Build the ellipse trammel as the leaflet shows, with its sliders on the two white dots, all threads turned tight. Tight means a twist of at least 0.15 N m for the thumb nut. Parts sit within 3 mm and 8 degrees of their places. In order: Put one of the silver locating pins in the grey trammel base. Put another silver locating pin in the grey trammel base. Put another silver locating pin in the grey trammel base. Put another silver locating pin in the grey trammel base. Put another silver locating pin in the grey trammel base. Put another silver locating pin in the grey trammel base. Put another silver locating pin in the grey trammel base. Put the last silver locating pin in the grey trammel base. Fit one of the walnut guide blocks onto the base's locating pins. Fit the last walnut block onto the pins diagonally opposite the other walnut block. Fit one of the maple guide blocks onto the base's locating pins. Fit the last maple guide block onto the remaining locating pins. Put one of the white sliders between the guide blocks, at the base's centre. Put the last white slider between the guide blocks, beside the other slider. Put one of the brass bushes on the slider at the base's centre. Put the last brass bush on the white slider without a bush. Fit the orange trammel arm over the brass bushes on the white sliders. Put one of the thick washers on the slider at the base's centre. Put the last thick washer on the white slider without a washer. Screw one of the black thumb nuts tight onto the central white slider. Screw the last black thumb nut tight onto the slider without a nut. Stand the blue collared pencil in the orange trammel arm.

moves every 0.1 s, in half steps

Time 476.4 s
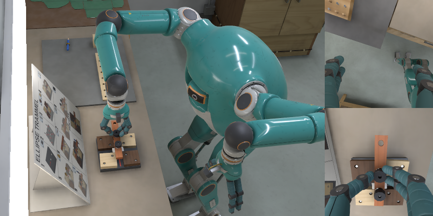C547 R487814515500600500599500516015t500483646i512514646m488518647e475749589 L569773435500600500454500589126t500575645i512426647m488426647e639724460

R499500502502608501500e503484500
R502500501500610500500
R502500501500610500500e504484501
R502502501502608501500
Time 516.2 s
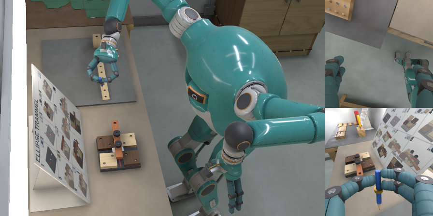C547 R469794557487538409401498513006t500487629i512510631m488511631e495745678 L569773435501600500454500589126t500575645i512426647m488426647e639724460

R536494433478504505500e449450424
R540500423475506505500e436470406
R541502419472508505500e427502398
R541504419471508506500e426530389
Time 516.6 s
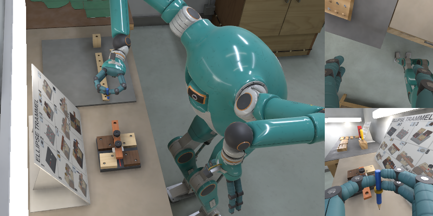C547 R478793540482520404402497517006t500487629i512510631m488511631e482739658 L569773435501600500454500589126t500575645i512426647m488426647e639724460

R536514428469506505500t500503498i500497498
R527522447473506503500t500504498
R515528473485504503500i500496498m500497499
R505528491t500502499i500497499m500498499
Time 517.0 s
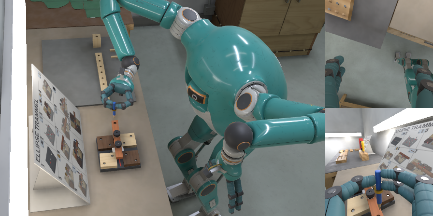C547 R484797528478503402402497522006t500487629i512510630m488511631e471749639 L569773435501600500454500589126t500575645i512426647m488426647e639724460

R501516498
R500504500
hold
hold
hold
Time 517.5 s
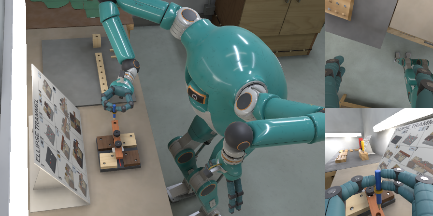C547 R484799528478502402402497522006t500487629i512510631m488510631e470751637 L569773435501600500454500589126t500575645i512426647m488426647e639724460

R502508501499500502500
R506514502497500500500
R504516501
R502516501
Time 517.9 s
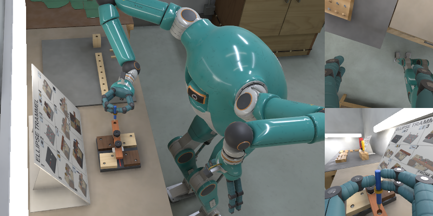C547 R485802529478501402402497522006t500487629i512510631m488510631e469754637 L569773435501600500454500589126t500575645i512426647m488426647e639724460

R500516500
R500516500
R500516500
R500518500e498510487
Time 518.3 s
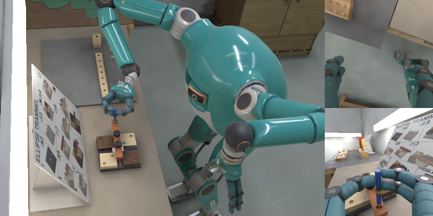C547 R485805529478501402402497522006t500487629i512510631m488510631e469756636 L569773435501600500454500589126t500575645i512426647m488426647e639724460

R500518500
R498518499
R496520499
R496520499
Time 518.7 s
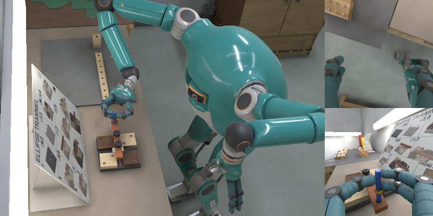C547 R484809528478501402402497521006t500487629i512510631m488510630e468759634 L569773435501600500454500589126t500575645i512426647m488426647e639724460

R496520499
R496516499
R496510499
hold
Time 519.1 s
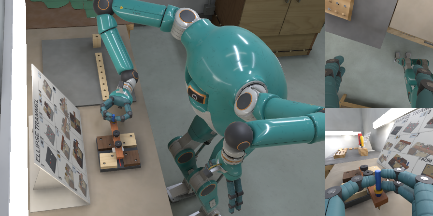C547 R484813528479501402402497521006t500487629i512510631m488510630e468762633 L569773435501600500454500589126t500575645i512426647m488426647e639724460

R500500500
hold
hold
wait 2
R501506498
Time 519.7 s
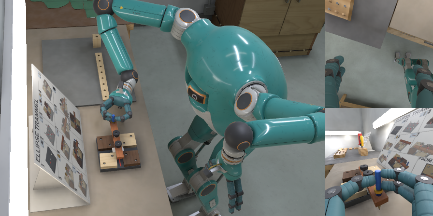C547 R484813528479501402402497521006t500487629i512510631m488510630e468762633 L569773435501600500454500589126t500575645i512426647m488426647e639724460

R503512500i500498498m500499499
Rt500501500i500499500m500499500
Rt500499500i500501500m500501500
Rt500498500i500502500m500502500
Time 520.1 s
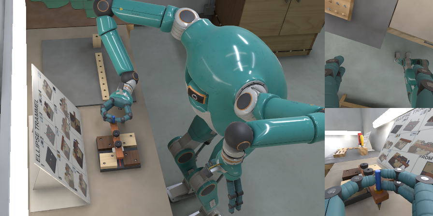C547 R484814528479501402402497521007t500486630i512511631m488511631e468763632 L569773435501600500454500589126t500575645i512426647m488426647e639724460

Rt500496500i500504500m500504500
Rt500495500i500505500m500505500
Ri500506500m500506500
Rm500504500
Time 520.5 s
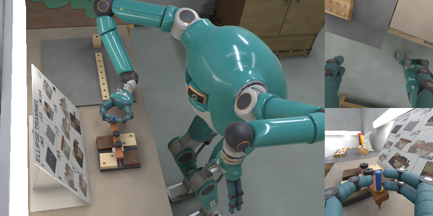C547 R484814528479501402402497521017t500481630i512516631m488516631e468763632 L569773435501600500454500589126t500575645i512426647m488426647e639724460

hold
hold
hold
hold
R502496513
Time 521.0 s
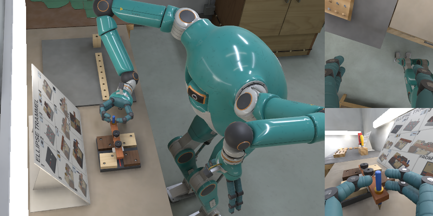C547 R484814528479501402402497521020t500481630i512518631m488518631e468763632 L569773435501600500454500589126t500575645i512426647m488426647e639724460

R506488526t500497500i500504500m500504500
R507474538t500488501i500512500m500512500e512488550
R510464540m500512500e516484564
R508464531t500491501
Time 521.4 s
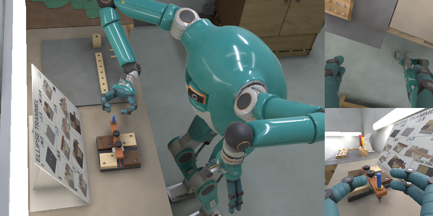C547 R486808536478501402402498522040t500470631i512528631m488528631e470760642 L569773435501600500454500589126t500575645i512426647m488426647e639724460

R504470517
R502476510
R502478510t500500499
R502476510e507478514
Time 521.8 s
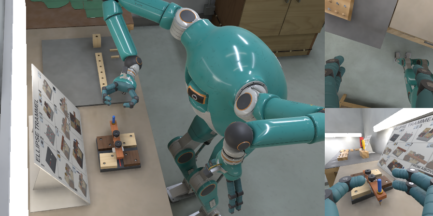C547 R486803539478501402402497522045t500468630i512530631m488530631e472756649 L569773435501600500454500589126t500575645i512426647m488426647e639724460

R505478507e502454483 Le500496500
R505478507e500418445
R501482508e503414434
R498486506e505448460
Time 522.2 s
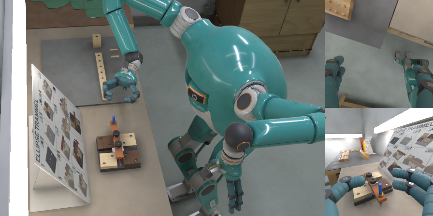C547 R487798541479501402402497521044t500468630i512530631m488530631e473742640 L569773435501600500454500589126t500575645i512426647m488426647e639724460

Re502484486
R499502502500500500500
hold
hold
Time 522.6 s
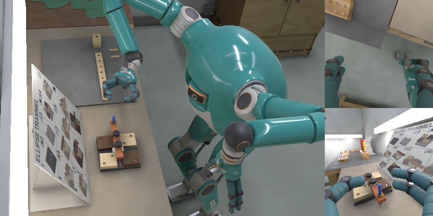C547 R487798541479501402402497521044t500468630i512530631m488530631e473740639 L569773435501600500454500589126t500575645i512426647m488426647e639724460

hold
hold
hold
hold
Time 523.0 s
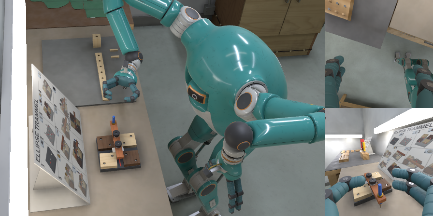C547 R487798541479501402402497521044t500468630i512530631m488530631e473740639 L569773435501600500454500589126t500575645i512426647m488426647e639724460

hold
hold
hold
hold
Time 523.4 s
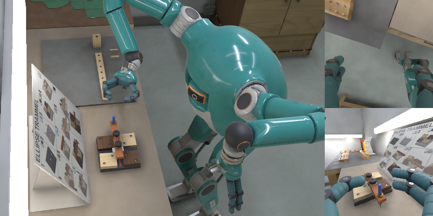C547 R487798541479501402402497521044t500468630i512530631m488530631e473740639 L569773435501600500454500589126t500575645i512426647m488426647e639724460

done
